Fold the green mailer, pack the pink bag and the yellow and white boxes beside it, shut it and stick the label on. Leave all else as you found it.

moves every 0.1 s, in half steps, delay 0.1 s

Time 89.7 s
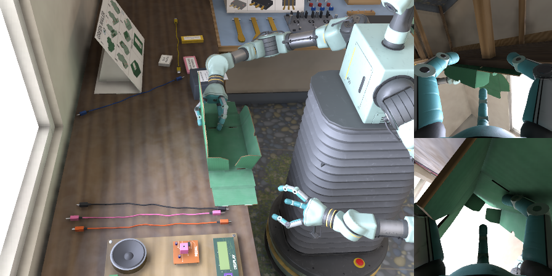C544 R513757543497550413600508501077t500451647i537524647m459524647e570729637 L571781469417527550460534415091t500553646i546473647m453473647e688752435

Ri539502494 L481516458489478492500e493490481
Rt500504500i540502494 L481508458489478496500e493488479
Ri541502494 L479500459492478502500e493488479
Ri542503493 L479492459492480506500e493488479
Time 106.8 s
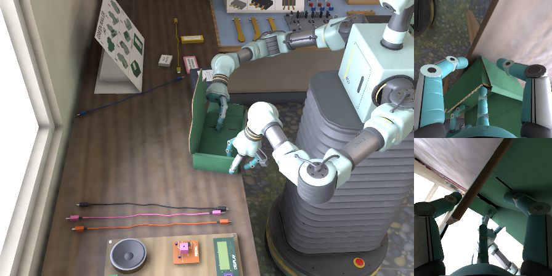C544 R512756543485549414599510489080t500452647i541524647m459524647e573731640 L532760494474596505457492410058t500534645i532481645m467480646e577701427

hold
L503504496
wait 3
Rt500502499
hold
hold
L498504496502506490500
Rt500503500 L493504499504512480500
L489504501508518474500
L486504502509520472500m507505499
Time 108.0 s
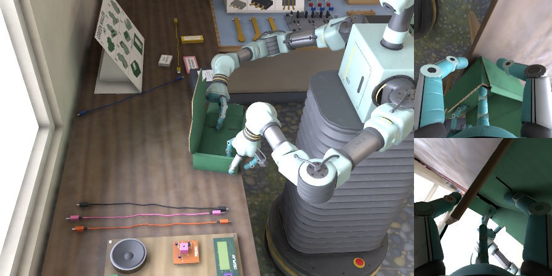C544 R512756543485549414599510489080t500451646i541524647m459524647e573731640 L532760494480598507453496412057t500534645i532481645m468481645e576701428

L486504502509520472500
L486504502509518472500
L486504502509518472500
L486504504510518473500
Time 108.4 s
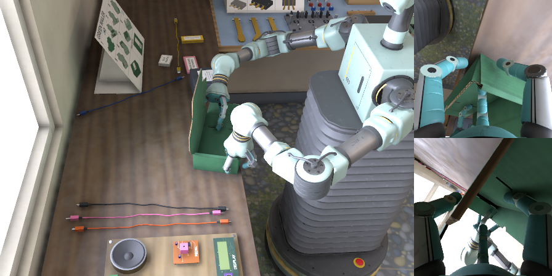C544 R512756543485549414599510489080t500452646i541524647m459524647e573731640 L530760495497599513443509418054t500534645i532481645m472481645e573700432

L490502502507514481500m502504500
hold
hold
hold
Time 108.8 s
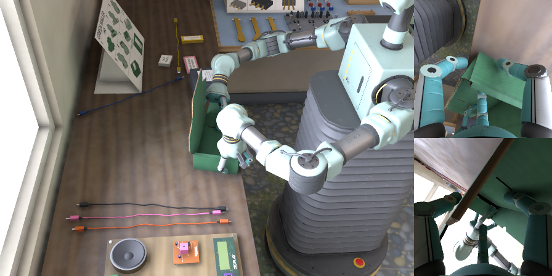C544 R512756543485549414599510489080t500452646i541524647m459524647e573731640 L529761496508598517439518423053t500534645i532481645m474482645e571700434

Rt500504501
hold
Rt500504500
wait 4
Rt500503500
Rt500502499
Lm500503500
Lt500502501i500500501m497501501
Lt500504501i501499501m494499501
Lt500504501m493499501
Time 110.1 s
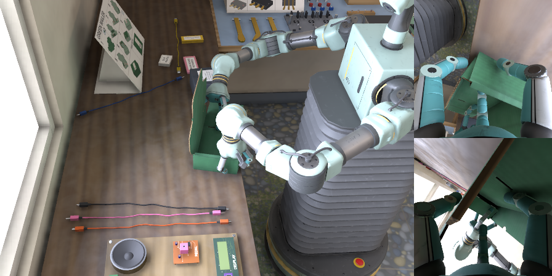C544 R512756543485549414599510489080t500452646i541524647m459524647e573731640 L529761496508598516439518423056t500536646i533481646m472481646e571700434

Lm494499501
Lm495500501
Rt500503500i534514494
hold
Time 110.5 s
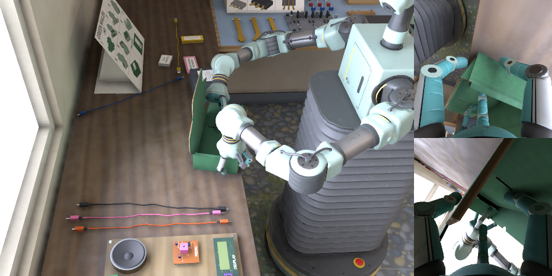C544 R512756543485549414599510489080t500452646i541524647m459524647e573731640 L528761496508598517439518423062t500539647i533481646m465479647e571700434

Lm498502500
Lm499502500
L502500499
Lm500502500
Rt500503500 L502502499m501502500
L502500499499500498500
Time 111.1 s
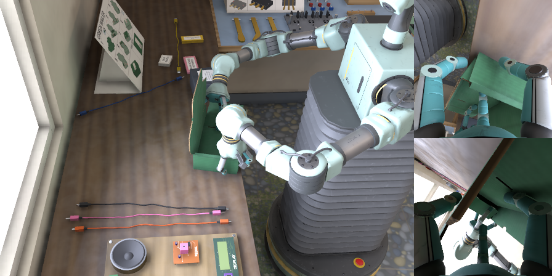C544 R512756543485549414599510489080t500452647i541524647m459524647e573731640 L529761496508598517439518423063t500539647i533481646m464480647e572700434

Lm501502500
Lm502502500
Lm502502500
Lt500497500i498502501m501501500
Lt500495500i497502501m501500500
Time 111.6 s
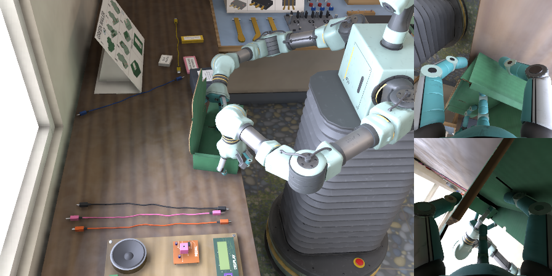C544 R512756543485549414599510489080t500452647i541524647m459524647e573731640 L529761496509598516439518423062t500538647i533481646m465480647e571700434

L499498498t500495500i496502500
L497498499t500495500i495503500
Lt500495500i495503500
Lt500495500i499501500
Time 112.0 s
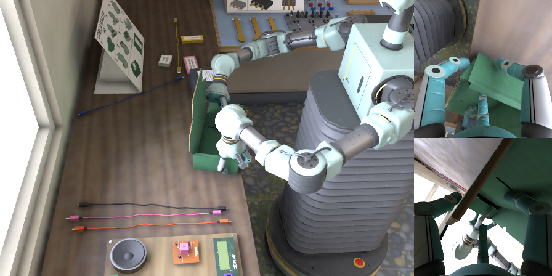C544 R512756543485549414599510489080t500452647i541524647m459524647e573731640 L528761496509598516439518423054t500531647i529483647m465479647e571700435

L502500499t500495500
L504502500494494505500t500495500i500500499
L508504498487490510500t500497499i495503498m504503499
L511504499481488516500t500489496i483510494m516510495
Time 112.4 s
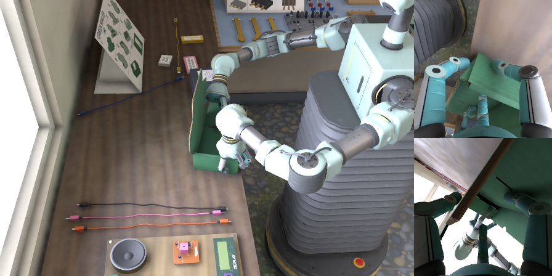C544 R512756543485549414599510489080t500452647i541524647m459524647e573731640 L529761496506599514440515421051t500527647i528484646m465479647e571700434

L513502499480486518500t500481491i474515488m527516489
L513498499482486522500t500479490i473516486m530517487
L512496497485486525500i476514487m522514490
L514494496490488527500i479512488m517514491
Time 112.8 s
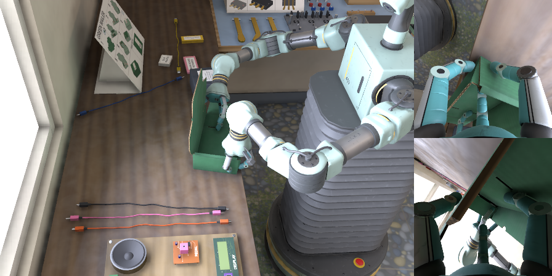C544 R512756543485549414599510489080t500452647i541524647m459524647e573731640 L530762495493600503446499416032t500522645i519489644m478483644e572699434

L514494493493486528500i481511489m515516491
L516494492497486526500i483511490m515517491
L516494492498484523500t500483491i485510492m515518491
R508522498500500500500 L512494492499488516500i487509493m516520490
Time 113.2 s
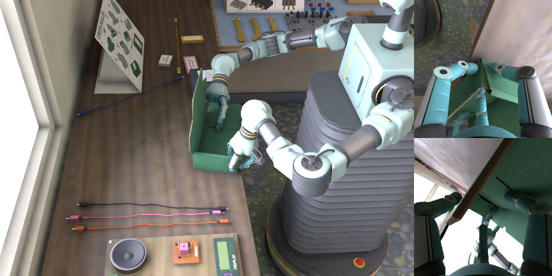C544 R512756543485548414599509488080t500452647i541524647m459524647e573731640 L532761495478597500453490412029t500520644i515491642m477482644e574700430

hold
Li489508494m516522489
hold
Li490507494m515523489
Rt500502500
Ri535512495 Lt500483491m514524489
hold
L502498499500500500500t500483490i491506495m514525488
hold
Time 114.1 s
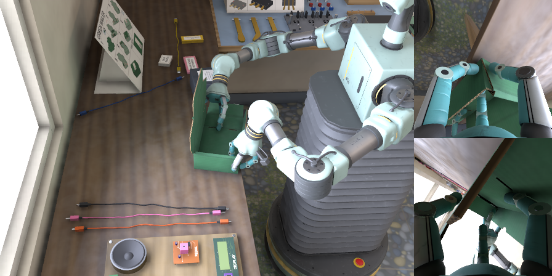C544 R512756543485548414599510489079t500452647i541525647m459524647e573731640 L533761494474597500455488411027t500520644i514492642m477482644e575700429

Rt500502500i535512494
Lt500481490i493505496m513525489
L502498499500500500500
hold
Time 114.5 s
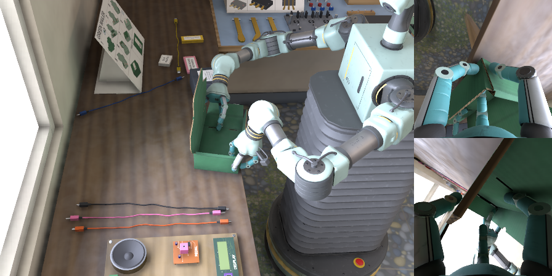C544 R512756543485548414599510489080t500452647i541525647m459524647e573731640 L533761495474597501454488412027t500520644i514492642m477483644e575700429

Lt500481489i494505497m513526488
Ri536511494
hold
Rt500501500 Lt500488494i497502498m510510495
Lt500499500i499500500m501501500
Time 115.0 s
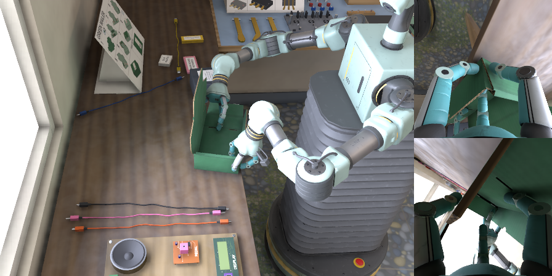C544 R512756543486548414599510489080t500452647i541524647m459524647e573731640 L533761495474597502454489412027t500521644i514492643m477485644e575700429

Lt500501500i501499500m499499500
L500498500t500502500i502499500m498499500
Lt500503500i503498500m497499500
Lt500509500i510494501m493498500
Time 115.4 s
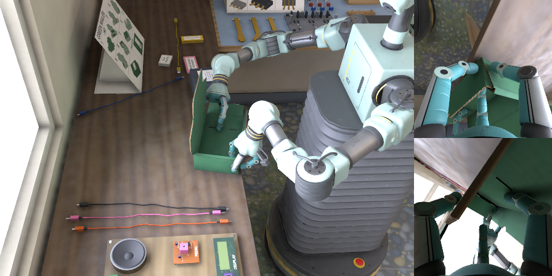C544 R512756543486549414599510489080t500452647i541524647m459524647e573731640 L533761495474597501454488412033t500524645i516490643m474482644e575700429

Lt500513501i513492502m488496501
Rt500502499 Li512493503m487496502
Lt500506501i509495502m489497502
Ri536511493 Lt500503501m492499501
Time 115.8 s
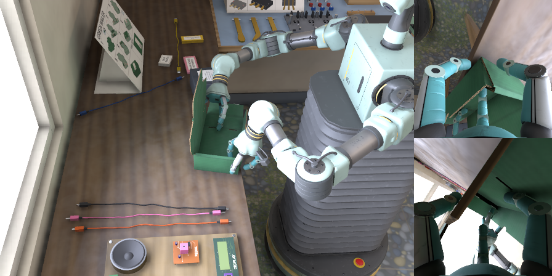C544 R512756543486549414599510489080t500451646i541524647m459524647e573731640 L533761495474597501454488412061t500536646i530482646m461477646e575700429

L497496499504502494500m495500501
L490488498513510481500m498501501
L483482497523522469500m500501501
Rt500503500 L478478499531532461500m502502500
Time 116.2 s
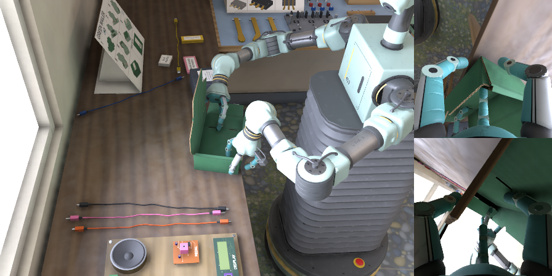C544 R512756543486549414599510489080t500451646i541524647m459524647e573731640 L532760495483598507449498414067t500538646i532481646m457476647e576700428

L475478503538538458500m504503500
L472480506542542454500
L473484508540538457500m504503499
L477488508527526472500m504502499
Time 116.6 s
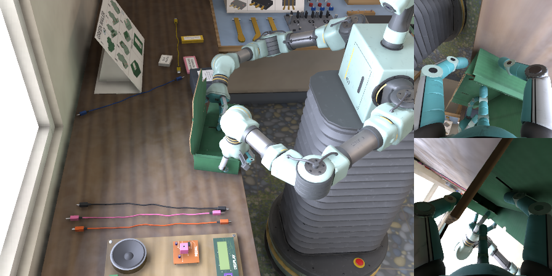C544 R512756543486549414599509489080t500452646i541524647m459524647e573731640 L529756496513595529435531430065t500538646i533481646m460478647e573700431

L486492507
L491494504504504498500t500495499i494503499m505502499
Lt500489497i486508496m512507497
L496498502t500483495i479512493m519511495
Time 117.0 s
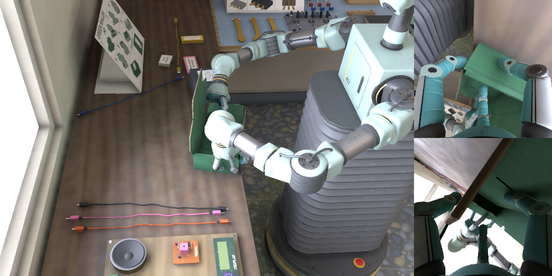C544 R512756543486549414599509489080t500452646i541524647m459524647e573731640 L527756496520592534434538436058t500536646i531482646m466480646e571700434

Lt500487497i484509495m513508497
Rt500503501 Lt500493498i491506497m500501500
Lt500497500i496505499m490496503
L498496505t500499500i499504499m488494503
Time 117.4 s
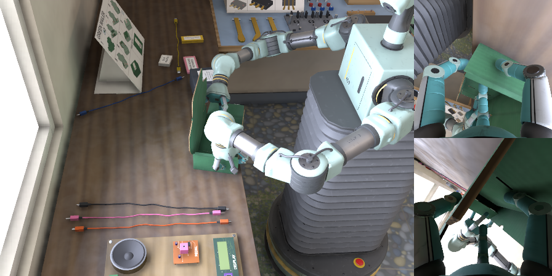C544 R512756543485549414599509488080t500452647i542524647m459524647e573731640 L527756496520592534434538436050t500533645i529483646m472484645e571700434

Rt500503500 Lt500501500i500504499
Li500502500
Li499500500
Rt500503499 L499498503t500501500i500499500
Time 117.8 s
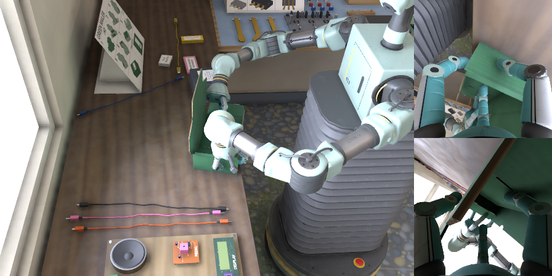C544 R512756543485549414599509488080t500452647i542524647m459524647e574731640 L527756496520592534434538436059t500536646i531483646m464480647e571699434

Li500499500m499500500
L500502504490500502500i501499500
Ri535511494 L501506506482500504500t500498500i498501500m501501500
L502508508474502506500t500495499i494503498m505504499
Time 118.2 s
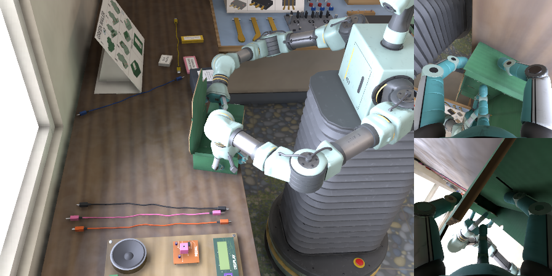C544 R512756543485549414599509488080t500452647i542524647m459524647e573731640 L526756497519593531434535434061t500536646i532482646m463479647e570699435

L503510507471502505500t500494499i491504498m507505499
L503512507471500505500i493504498m505504499
L502512508473500504500t500496500i494503499m502501500
L502514510473500504500t500498500i496503499m498499500
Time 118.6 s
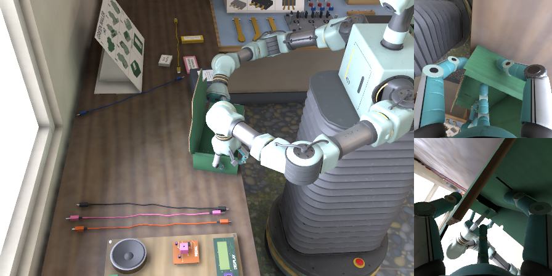C544 R512756543485549414599509488080t500452647i542524647m459524647e573731640 L527758497517597516433523430055t500534646i531483646m467483646e568695439

L502512508473500504500t500499500i498502500m497498501
L502512508i499502500
Lt500500501i499501500m498499500
Li499500500m499499500
